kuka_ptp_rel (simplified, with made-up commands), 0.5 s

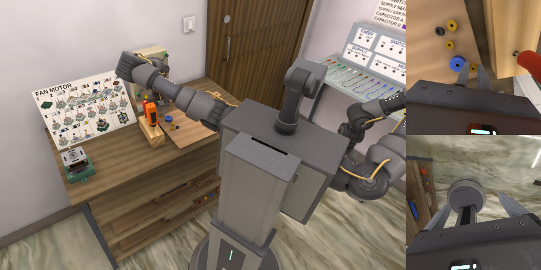R joints 127 15 -134 144 -43 -1 -156, 342 -180 914, 0 0 -100, 0 -100 0, 110. L joints 38 115 -67 107 -60 12 128, 195 688 887, 0 0 -100, -63 77 0, 19. Torso joints 679. Base. Camera -587 -133 1762, 61 42 -67, 58 -81 2

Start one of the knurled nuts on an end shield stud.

R: PTP_REL {A1 0.05, A2 0.04, A3 0.00, A4 0.17, A5 0.00, A6 -0.12, A7 0.09}
L: PTP_REL {A1 -1.47, A2 4.36, A3 3.41, A4 -11.78, A5 -5.48, A6 9.09, A7 -2.59}
L: GRIP(10.2)
